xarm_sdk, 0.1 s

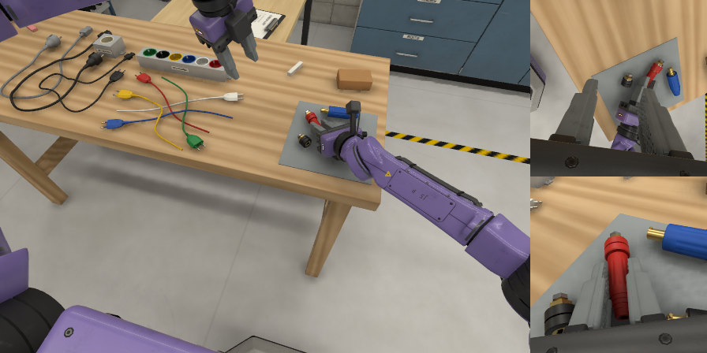R 699 37 23, 73 55 -40, 60 -80 0, 20. L 590 203 251, 27 -14 -95, 82 -48 30, 42. Camera 120 20 577, 56 16 -81, 28 -96 0
right.set_servo_cartesian([698.6, 37.0, 22.8, 179.3, -66.4, 37.9])
right.set_gripper_position(185)
left.set_servo_cartesian([589.8, 202.8, 251.4, 162.3, -0.6, 59.9])
left.set_gripper_position(376)

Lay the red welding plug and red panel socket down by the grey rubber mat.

right.set_servo_cartesian([698.6, 36.9, 21.8, 179.2, -66.5, 38.0])
right.set_gripper_position(0)
left.set_servo_cartesian([589.7, 202.8, 251.4, 162.3, -0.6, 59.9])
